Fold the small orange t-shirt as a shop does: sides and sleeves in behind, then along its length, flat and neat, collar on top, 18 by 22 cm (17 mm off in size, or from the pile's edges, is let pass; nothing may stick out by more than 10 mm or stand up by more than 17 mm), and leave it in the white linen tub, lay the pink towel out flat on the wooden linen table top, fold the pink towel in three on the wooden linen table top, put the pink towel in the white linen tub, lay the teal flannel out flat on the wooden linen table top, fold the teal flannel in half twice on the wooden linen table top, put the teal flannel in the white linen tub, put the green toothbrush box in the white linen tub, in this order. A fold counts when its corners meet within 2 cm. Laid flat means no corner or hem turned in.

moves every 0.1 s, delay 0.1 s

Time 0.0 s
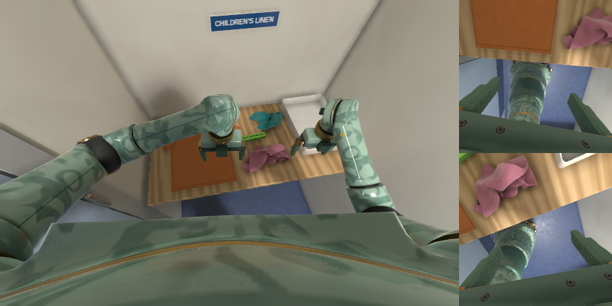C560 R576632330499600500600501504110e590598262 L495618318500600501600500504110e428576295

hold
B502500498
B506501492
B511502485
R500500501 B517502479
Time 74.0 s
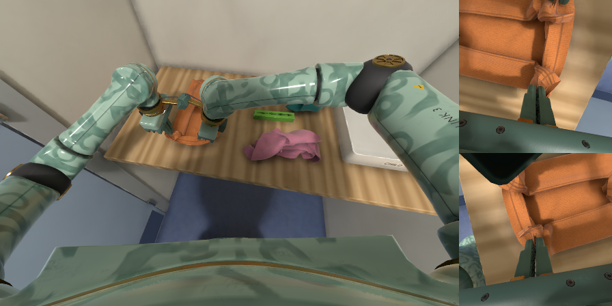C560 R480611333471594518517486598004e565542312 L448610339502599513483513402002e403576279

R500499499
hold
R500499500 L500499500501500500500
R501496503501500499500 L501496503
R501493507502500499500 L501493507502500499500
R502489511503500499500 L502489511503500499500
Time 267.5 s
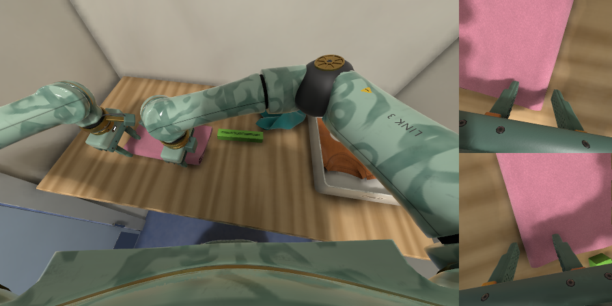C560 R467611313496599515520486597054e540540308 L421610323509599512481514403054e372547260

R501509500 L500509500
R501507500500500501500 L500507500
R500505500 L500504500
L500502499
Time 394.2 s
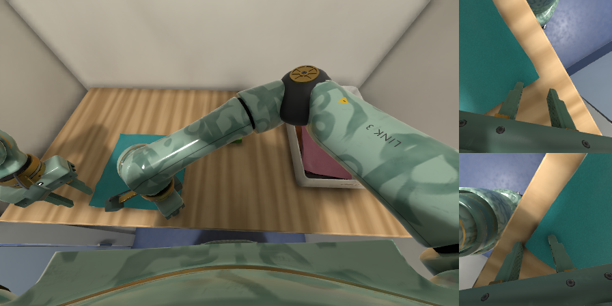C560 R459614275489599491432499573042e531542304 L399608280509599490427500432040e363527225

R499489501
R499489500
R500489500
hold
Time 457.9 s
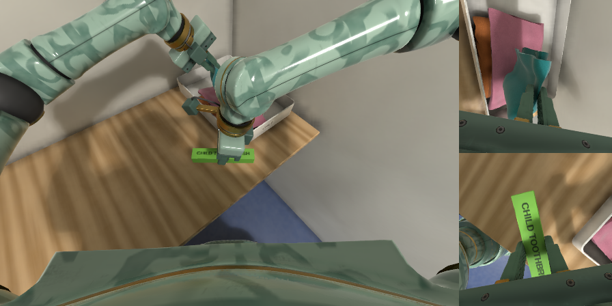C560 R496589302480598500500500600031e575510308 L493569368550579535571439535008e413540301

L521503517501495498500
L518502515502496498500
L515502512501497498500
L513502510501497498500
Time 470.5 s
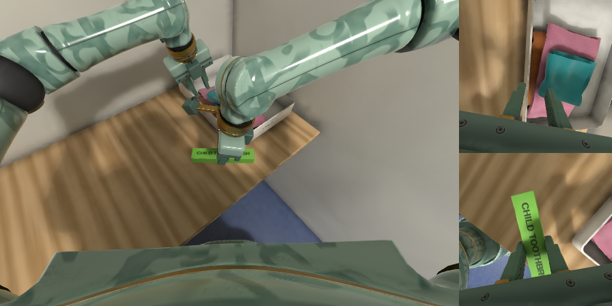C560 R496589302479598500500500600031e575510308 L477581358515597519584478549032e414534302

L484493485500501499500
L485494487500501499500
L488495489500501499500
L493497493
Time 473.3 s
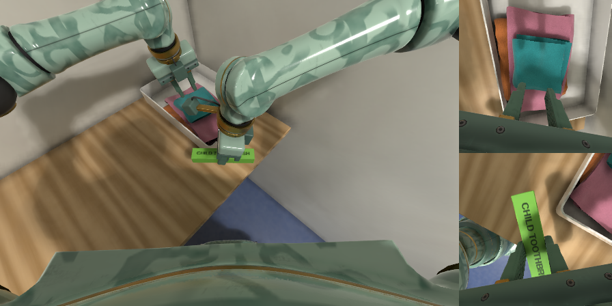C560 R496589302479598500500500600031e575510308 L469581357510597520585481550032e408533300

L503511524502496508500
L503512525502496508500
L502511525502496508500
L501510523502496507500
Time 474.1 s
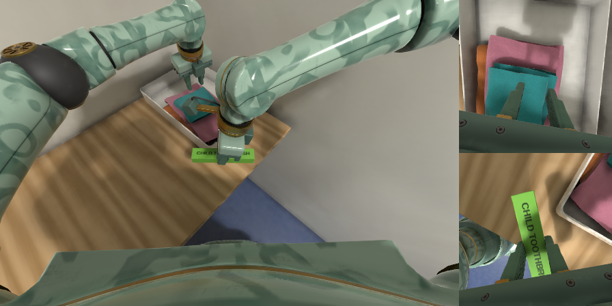C560 R496589302480598500500500600031e575510308 L470590376487597523581497559036e433535306

L501504509502498503500
L501502505
hold
L500499500
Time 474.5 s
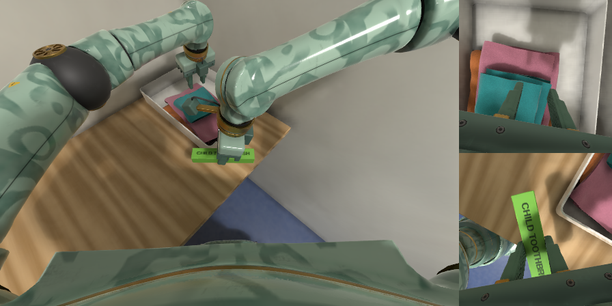C560 R496589302479598500500500600031e575510308 L470592380482596523579500561040e441536307

hold
hold
L500501499
L500503499499500501500
L500505500
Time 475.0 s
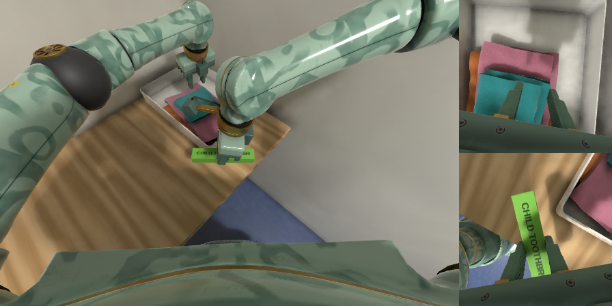C560 R496589302479598500500500600031e575510308 L470592380482596524579500561040e440536307

L501506500
L500508500500500501500
L500509500499500502500
L501509499
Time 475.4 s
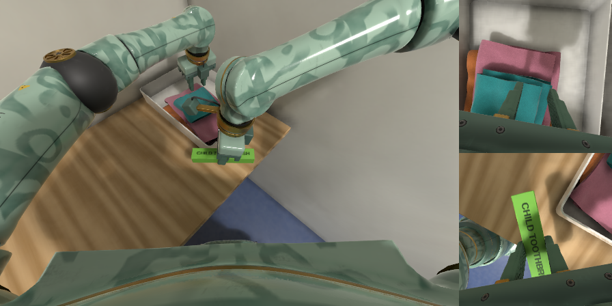C560 R496589302479598500500500600031e575510308 L470595381481596522579501561040e443538307

L501509499499500501500
L499508500499500501500
L500507500
L500505500500500501500
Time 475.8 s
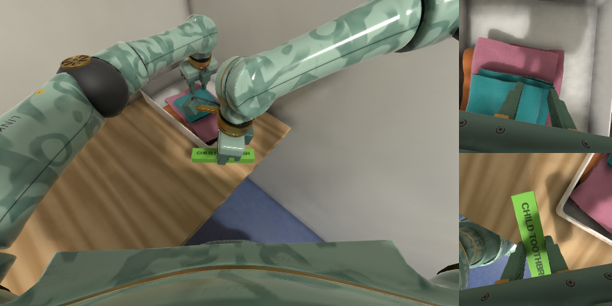C560 R496589302479598500500500600031e575510308 L471600381479596520579504561040e447540306

L500504500
hold
hold
hold
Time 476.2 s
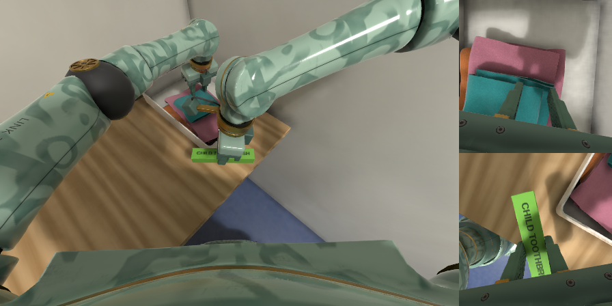C560 R496589302479598500500500600031e575510308 L471601381478595520579505561040e449541306

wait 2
L500501499
L500501499500500500495
L501501500
L502500501500500500494
L502500501
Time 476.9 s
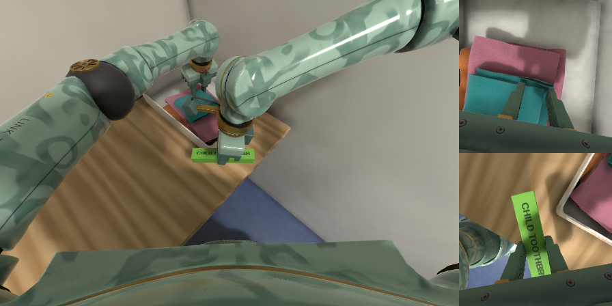C560 R496589302479598500500500600031e575510308 L471602381478595520579505561036e449541306

L502500501
hold
hold
hold
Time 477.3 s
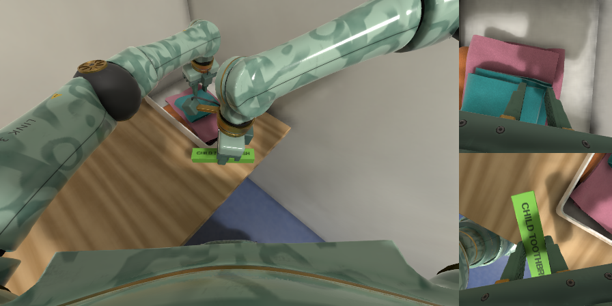C560 R496589302479598500500500600031e575510308 L472602381478596520579505561031e452541306

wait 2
L500497499
L500495499
L500493500
L501491500
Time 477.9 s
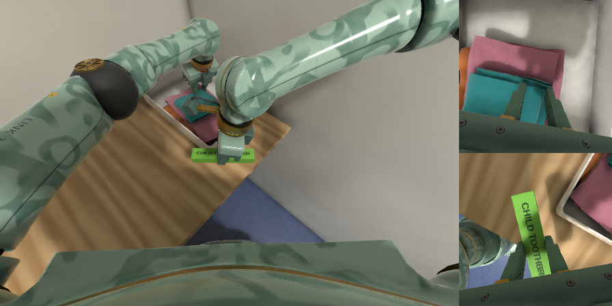C560 R496589302479598500500500600031e575510308 L471601381478595520579505561031e451540306

L501487500
L500485499
L499484499
L499485499
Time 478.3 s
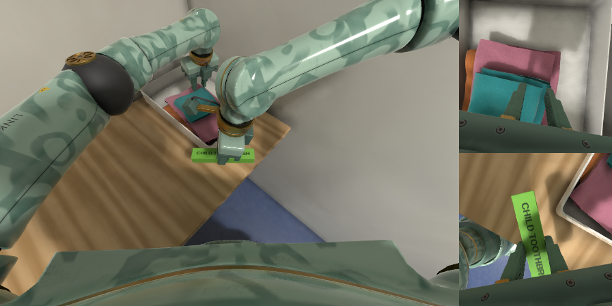C560 R496589302479598500500500600031e575510308 L472596381478595520579505561031e450538306

L500488500
L501491499
L501495499
hold
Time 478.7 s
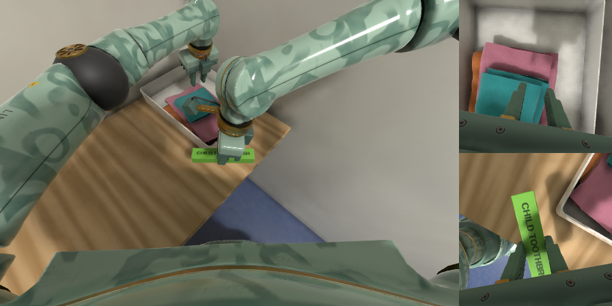C560 R496589302479598500500500600031e575510308 L472591381478595520579505561031e449536307

hold
L501503501499500502505
L501507502498500503511
L500511500
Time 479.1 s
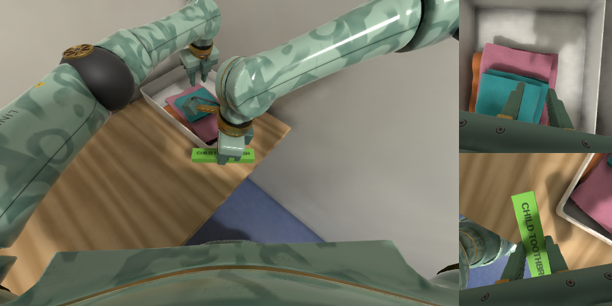C560 R496589302480598500500500600031e575510308 L472592382477595519579507561042e451536306

L499513498
L497513498500500501500
L499512499
L501510500
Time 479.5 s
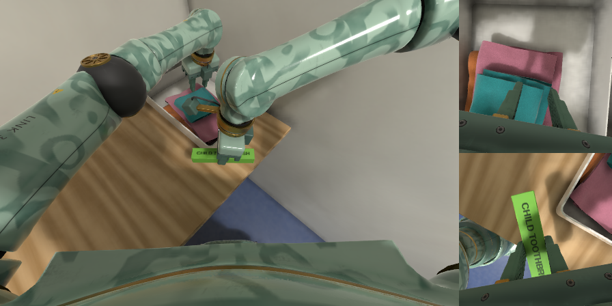C560 R496589302480598500500500600031e575510308 L471598381475595518579509561042e455538305

L501508500
L500506500
L500505499
hold
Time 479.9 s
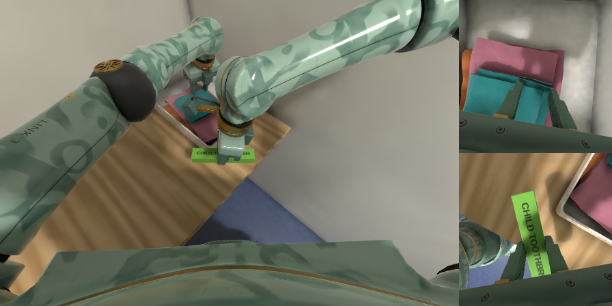C560 R496589302479598500500500600031e575510308 L471601381475595518579509561042e459540305

hold
hold
L500500500500500500496
hold
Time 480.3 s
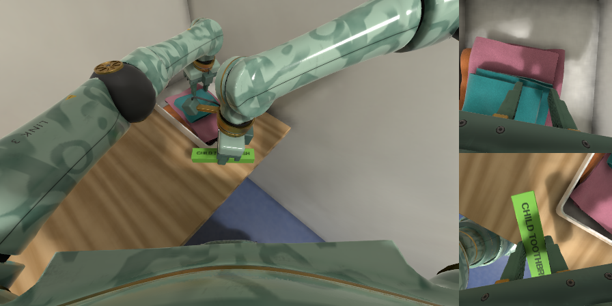C560 R496589302479598500500500600031e575510308 L471602381475595518579509561042e458540305

hold
hold
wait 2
L501499500500500500497
hold
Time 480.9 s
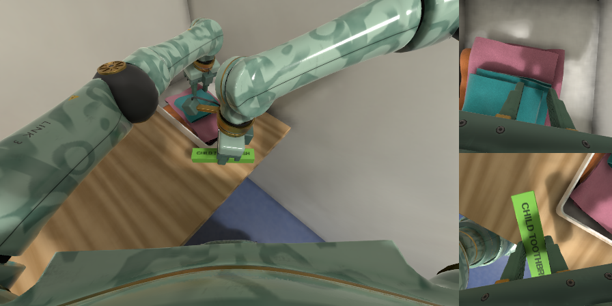C560 R496589302479598500500500600031e575510308 L471602382475595518579509561038e460540304

hold
hold
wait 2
L500500500500500500497
L501500500
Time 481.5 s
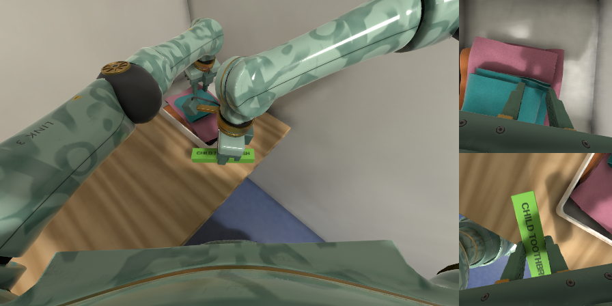C560 R496589302479598500500500600031e575510308 L472602382475595518579509561035e461540304

Le498500500
Le495500501
Le497500500
Le500499499
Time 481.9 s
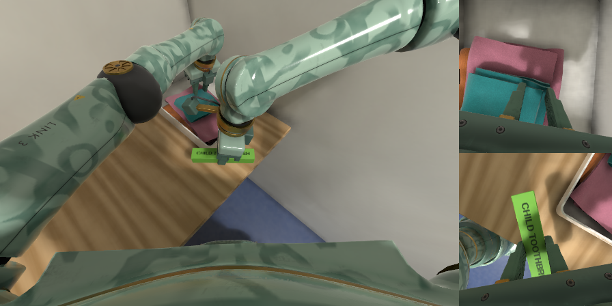C560 R496589302479598500500500600031e575509308 L472602382475595518579509561032e462540304

Le501500498
hold
hold
hold
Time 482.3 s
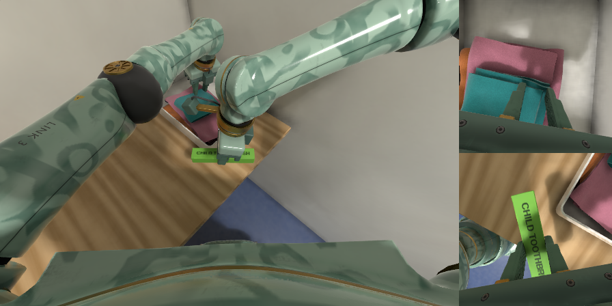C560 R496589302479598500500500600031e575509308 L472602382475595518579509561032e462540304

L500498499
L500495500
L500492500
L500491499
L499488499
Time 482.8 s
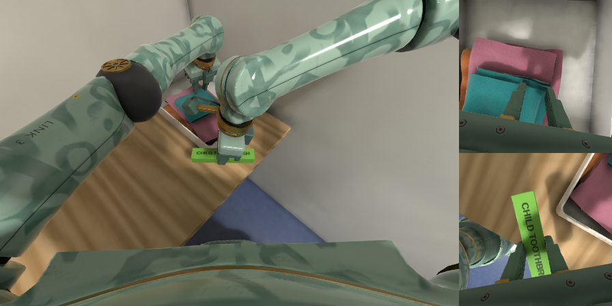C560 R496589302479598500500500600031e575509308 L472600382475595518579509561032e461539304

L500486499
L500484499
L500485499
L500487500
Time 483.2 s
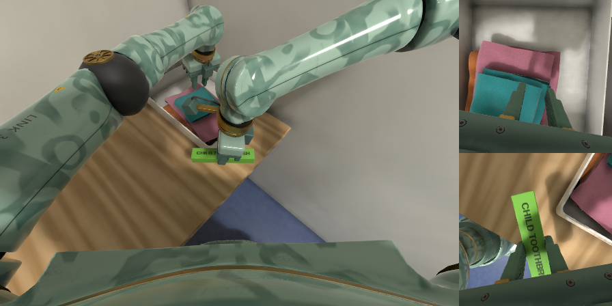C560 R496589302479598500500500600031e575509308 L472594382475595518579509561032e457537305

L500491500
L500495499
hold
hold
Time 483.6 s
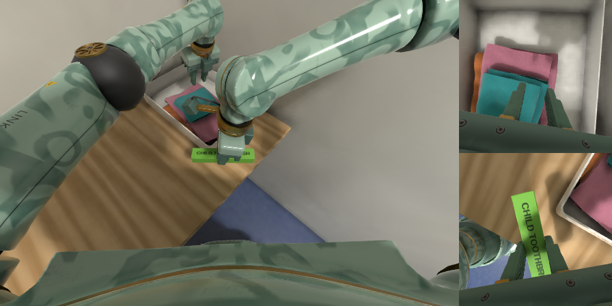C560 R496589302479598500500500600031e575509308 L472590382475595518579509561032e456535306

hold
L497499498500500499497
L492499495499499498500
L486500493499499497495
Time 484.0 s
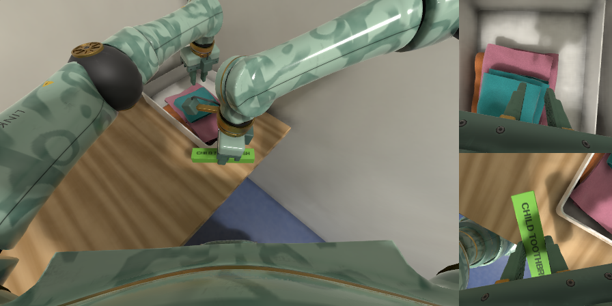C560 R496589302479598500500500600031e575509308 L471590381475595518579509561029e453535306

L485501492498499496488
L483502491498498496500
L482503491497497495492
L480504490497497494500
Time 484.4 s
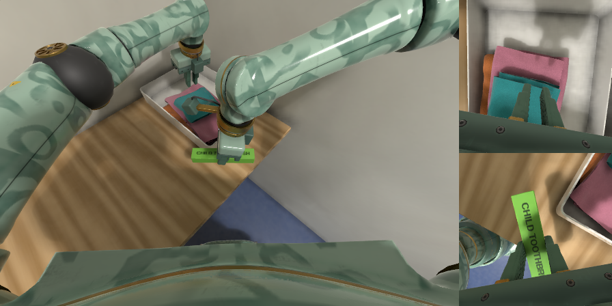C560 R496589302479598500500500600031e575509308 L465591378480597516578506562017e440536307

L480505490497497494500
L481505491498498496500
L483506492498499497500
L485507492498499497500
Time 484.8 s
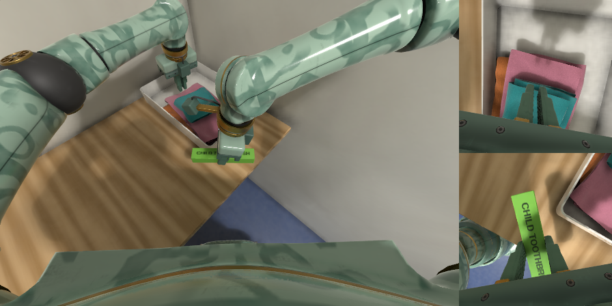C560 R496589302479598500500500600031e575509308 L457593375487598512576502565008e428538305

L487508493
L490507495499500498500
L493507496499500498492e492501497
L495506497
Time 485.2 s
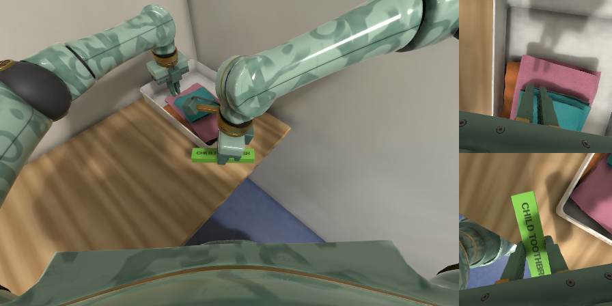C560 R496589302479598500500500600031e575509308 L451596372490599510575501566008e421540304

L495504498500499499500
hold
L500500499
hold
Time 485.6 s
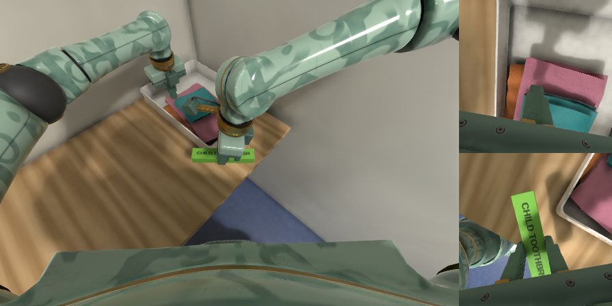C560 R496589302479598500500500600031e575510308 L449599371492599509575500566000e419541303

L500499499
hold
L500502499
L501505499
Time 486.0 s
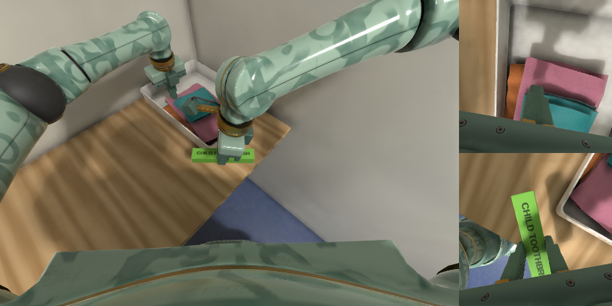C560 R496589302479598500500500600031e575510308 L449599371492599509575500566000e418541303

L501507499
L500507499
L500507499
L500505500
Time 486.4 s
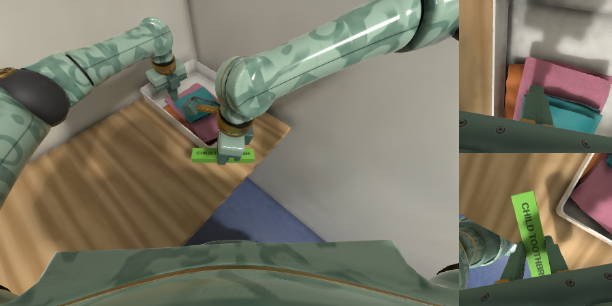C560 R496589302479598500500500600031e575510308 L449602371492599509575500566000e419542303

L500503500
L500501499
L500500499
hold
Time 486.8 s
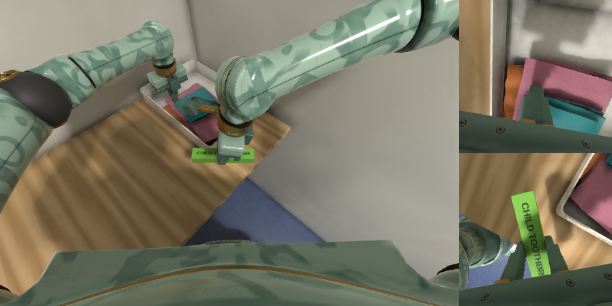C560 R496589302479598500500500600031e575510308 L450603371492599509575500566000e419543303

hold
L500500499
L499499498
L498499498
L498499498
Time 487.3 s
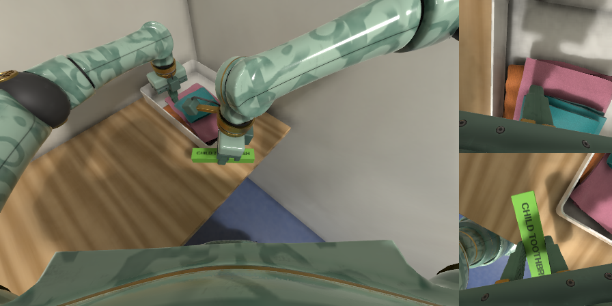C560 R496589302479598500500500600031e575510308 L449603371492599509575500566000e418543302

L498500498
L498500498
L498499498
L498499497
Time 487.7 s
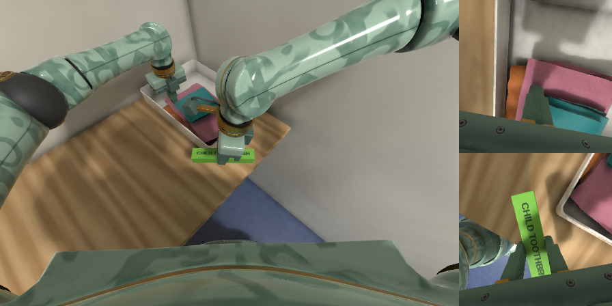C560 R496589302479598500500500600031e575510308 L448604370492599510575500566000e417543302

hold
hold
hold
L501498500
L500496500
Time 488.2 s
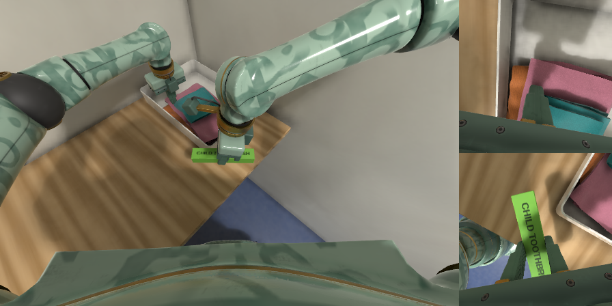C560 R496589302479598500500500600031e575510308 L448603369492599509575500566000e416543302

L500494500
L500492500
L500491499
L500490499
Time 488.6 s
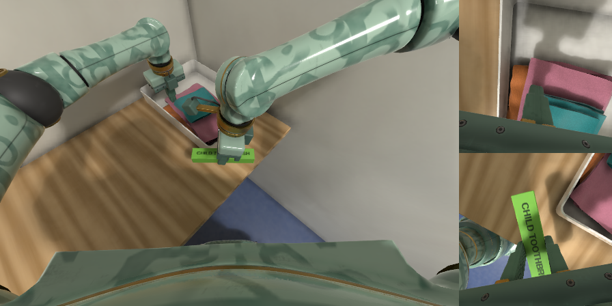C560 R496589302479598500500500600031e575510308 L448601370492599510575500566000e416542302

hold
L500497500
hold
hold
L498494496500501500510
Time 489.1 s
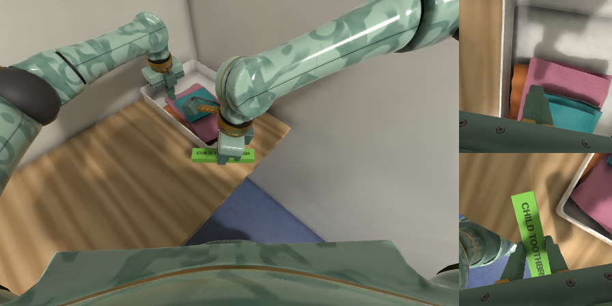C560 R496589302479598500500500600031e575510308 L448599370492599509575500566000e416541302

L497489493
L496487490500502500500
L495486489500502500507
L494484487500502500500
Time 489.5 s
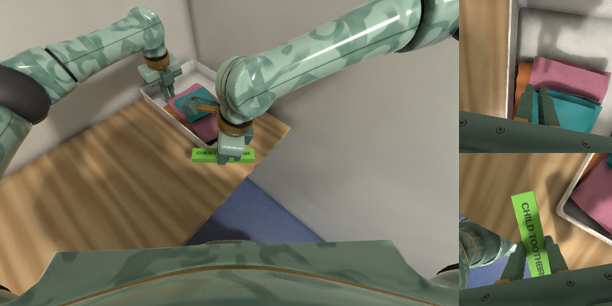C560 R496589302479598500500500600031e575510308 L447595367492599510576500565010e412539301

L493483484499503500509
L492484481499504500500
L492485478499505500507
L491485473499507500500
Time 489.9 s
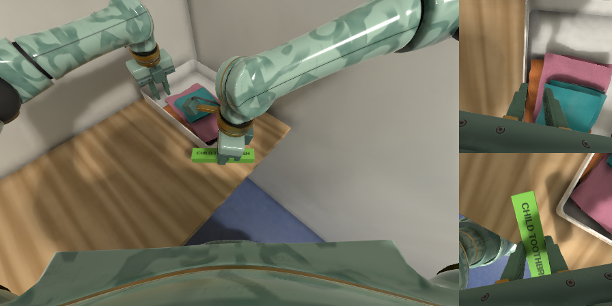C560 R496589302479598500500500600031e575510308 L444588361492599510579500561026e404536298

L490486469499510500507
L489487465499512500500
L489488462499513500507
L489489459499514500500
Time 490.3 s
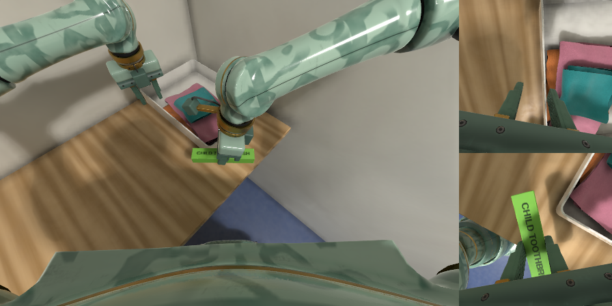C560 R496589302479598500500500600031e575510308 L440582348494599511587500550040e393533290

L490489457499514500507
L490490455499513500500
L491492455499512500506
L492494457499511500500
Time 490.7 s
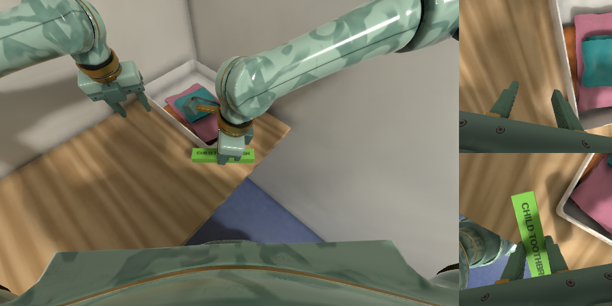C560 R496589302479598500500500600031e575510308 L436578330496599513595500532054e381530279

L492495459499511500504
L493496462499510500500
L494497465499508500500
L495498469499507500500
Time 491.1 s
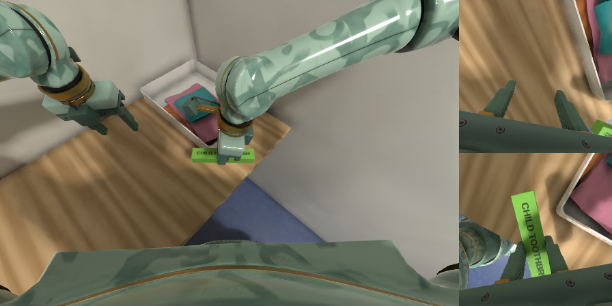C560 R496589302479598500500500600031e575510308 L432576313498599513599500516064e373529267

L496499473499506500506
L496499476499505500500
L497499478499505500500
L498500487
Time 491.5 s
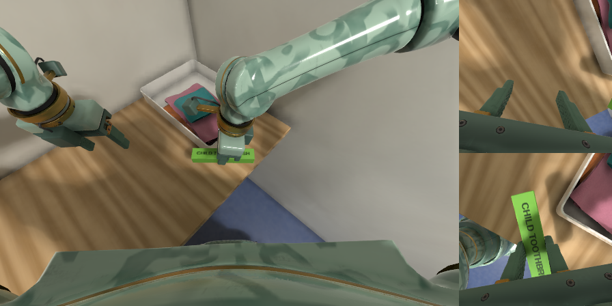C560 R496589302479598500500500600031e575510308 L430575301499599513600500507070e369529258

L500500495
hold
hold
R501498507500502500500
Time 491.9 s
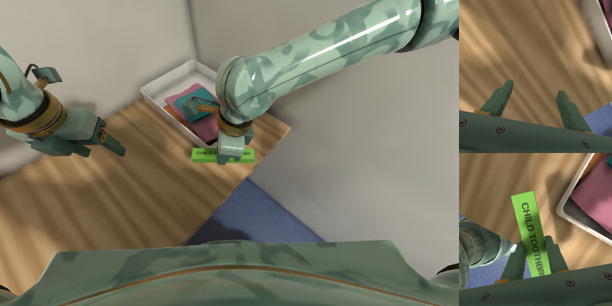C560 R496589302479598500500500600031e575510308 L430575297499599513600500504070e368529255

R502498516500504500500
R502498521500505500500
R503497522500505500500
R503497525501506500500
